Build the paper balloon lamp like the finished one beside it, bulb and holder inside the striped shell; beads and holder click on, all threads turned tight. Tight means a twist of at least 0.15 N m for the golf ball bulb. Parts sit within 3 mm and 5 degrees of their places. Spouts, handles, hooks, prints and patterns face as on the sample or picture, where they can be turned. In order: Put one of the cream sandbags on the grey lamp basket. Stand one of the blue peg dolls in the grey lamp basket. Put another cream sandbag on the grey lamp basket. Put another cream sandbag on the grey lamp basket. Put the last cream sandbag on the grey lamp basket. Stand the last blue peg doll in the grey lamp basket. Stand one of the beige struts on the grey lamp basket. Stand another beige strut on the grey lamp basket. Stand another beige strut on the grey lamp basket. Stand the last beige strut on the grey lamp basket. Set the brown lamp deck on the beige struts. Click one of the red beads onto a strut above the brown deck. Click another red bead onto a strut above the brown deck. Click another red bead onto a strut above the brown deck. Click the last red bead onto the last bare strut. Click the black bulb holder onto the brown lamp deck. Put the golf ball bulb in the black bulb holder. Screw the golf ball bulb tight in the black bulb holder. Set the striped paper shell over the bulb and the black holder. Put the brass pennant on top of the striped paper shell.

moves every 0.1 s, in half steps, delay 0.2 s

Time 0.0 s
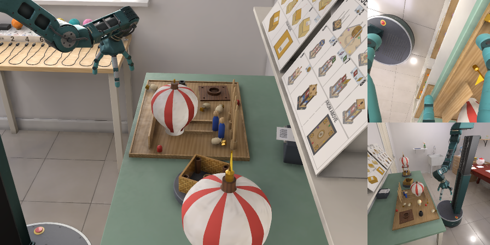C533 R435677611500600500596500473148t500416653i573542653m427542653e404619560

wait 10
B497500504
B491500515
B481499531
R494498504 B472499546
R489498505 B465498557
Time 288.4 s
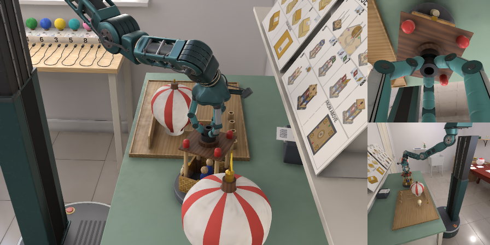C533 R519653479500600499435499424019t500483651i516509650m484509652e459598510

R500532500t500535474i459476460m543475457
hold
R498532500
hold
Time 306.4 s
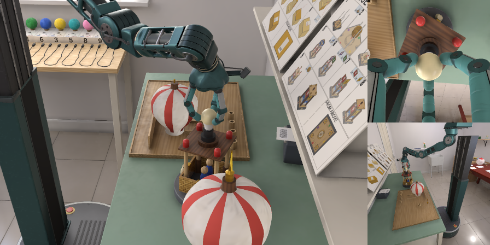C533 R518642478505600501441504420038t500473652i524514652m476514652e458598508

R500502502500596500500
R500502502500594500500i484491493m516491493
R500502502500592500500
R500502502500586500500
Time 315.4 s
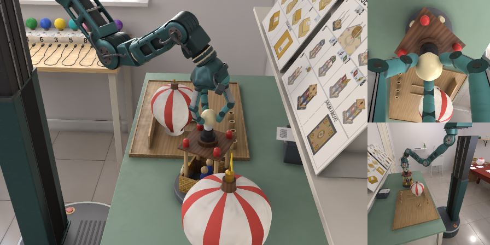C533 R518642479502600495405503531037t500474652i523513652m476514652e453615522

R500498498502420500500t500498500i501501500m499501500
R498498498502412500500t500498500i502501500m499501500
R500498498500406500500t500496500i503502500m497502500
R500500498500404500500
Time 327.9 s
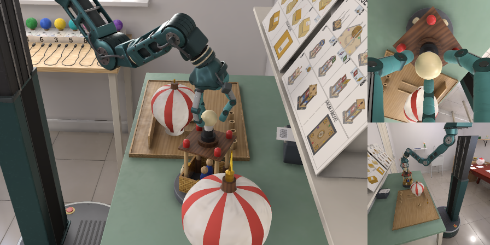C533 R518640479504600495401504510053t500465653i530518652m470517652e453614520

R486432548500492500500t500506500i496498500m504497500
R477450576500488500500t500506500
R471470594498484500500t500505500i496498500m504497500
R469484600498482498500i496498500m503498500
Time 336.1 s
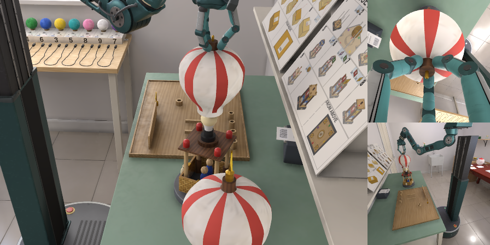C533 R518593478500600500401500516021t500480652i513508653m481511652e466585509

R500558500t499513494m514486491
R500552500t499514494m514486491
R498544500t499514494m514486491
R500536500t499514494m514485491
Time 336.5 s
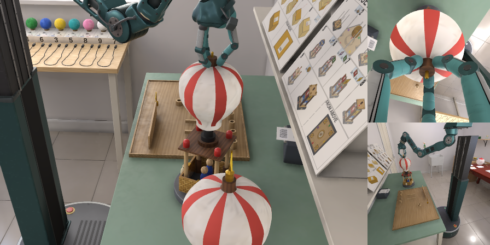C533 R518604478499600500401499516021t500480652i513508653m481511652e463593511

R500526500t499513494m515485491
R500516500t499514494m515485491
Rt499514494i491495496m515485491
Rt499514494m515485491
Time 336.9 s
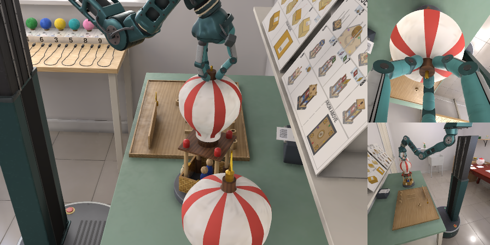C533 R518611478500600500401500516021t500480652i513508653m481511652e462597512

Rt499514494m515485491
Rt499514493m515485490
R500502502498500500500t499514493m515485490
R500506502t499514493m515485490
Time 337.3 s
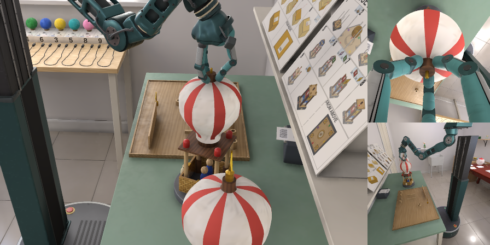C533 R518612478500600500401500516021t500481652i514508653m481511652e462597512

R500510502498500500500t499514493m515485490
R500510500t499514494m515485491
R500510500t499514494m515485491
R500510500t499514493m515485490
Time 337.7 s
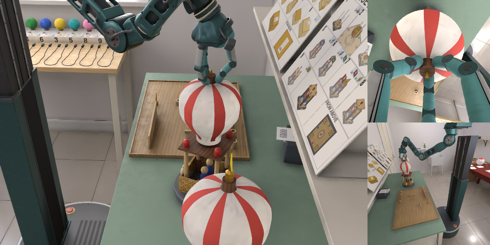C533 R518614478500600499401500516021t500481652i514508653m481511652e462598513

R500512500t499514493m514485490
R500512500t499514493m514485490
R500508500t499514494m514485491
Rt499514493i490495495m515484490
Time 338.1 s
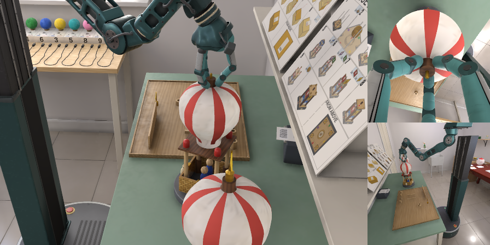C533 R518616478500600499401500516021t500481652i513508653m481511652e461600513

Rt499516492i488493493m517483489
R500506500t499517491i486492492m519482487
R502500498t499518491i485492492m518482488
R500500500t499517491m518482488
Rt499517492m518482488
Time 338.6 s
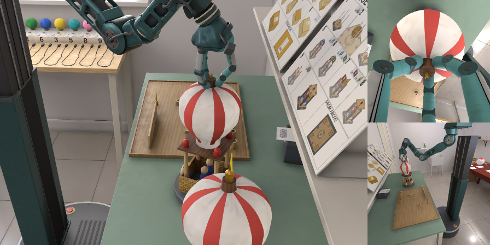C533 R518616478500600499401500516020t500481652i513508652m481511652e461600513

Rt499517492i485492492m518482488
Rt499517492i485492492m518482488
Rt499517492i485492492m518481488
Rt499516492i486493493m519484488
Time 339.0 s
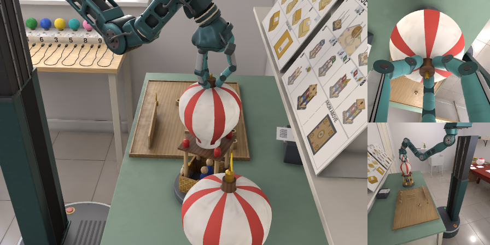C533 R518616478500600499401500516020t500481652i513508652m481511652e461600513

Rt499508497i493496497m509491496
Rt500499500i500500501m500500501
Ri501501500m499500500
Rt500499500m499501500
Rt500499499i502501499m498501499
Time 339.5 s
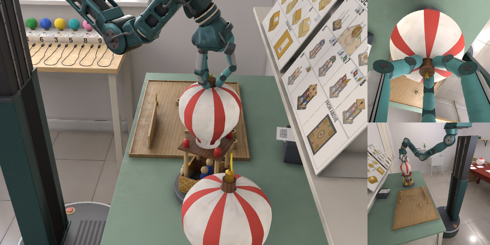C533 R518616478500600499401500516023t500479653i514508653m480511653e461600513

R500502500t500497499i503502499m498501499
Rm498501499
Ri503502500m499501500
Rt500500501i504503500
Rm501499501
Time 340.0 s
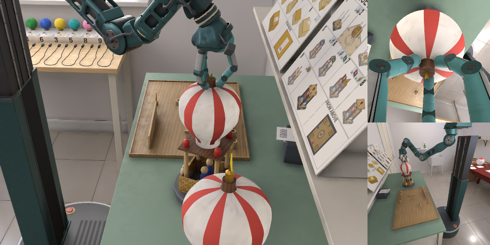C533 R518616478500600499401500516029t500476652i517510652m478513652e461600513

hold
hold
R500496500
R500482500
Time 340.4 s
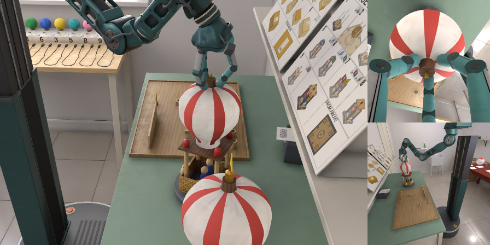C533 R518616478500600499401500516032t500476653i521512652m478512653e461600513

R500464504
R500448518500498500500
R500444536500496500500t500501500i498499501m502499500
R499480566500492500500t500504499i496498499m506497498
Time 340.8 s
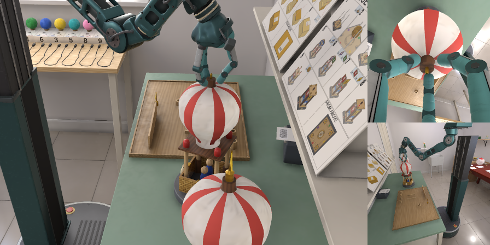C533 R518612478500600499401500516031t500476653i521512652m479512653e462598513

R499522590500488502500t500501500i499499500m502499500
R497548600500486502500
R497552598502484500500
R495554594502482500500
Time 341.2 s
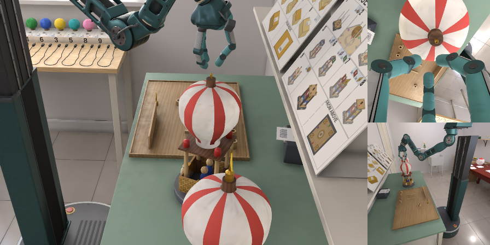C533 R517609493500600499400500509026t500478652i519511652m482510652e464603521

R491556592500480500500
R483556592500478502500
R477556592502478502500
R471556590502478500500
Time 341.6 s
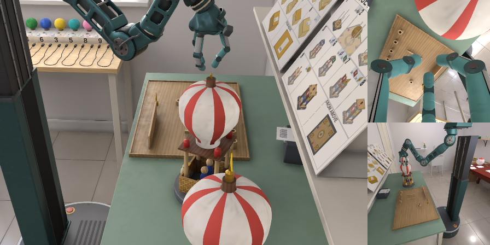C533 R516621514500600498400500495027t500478653i519511652m481511653e460616534

R465556586502478500500
R461556584502476500500
R459556584502474500500
R457556584500476502500
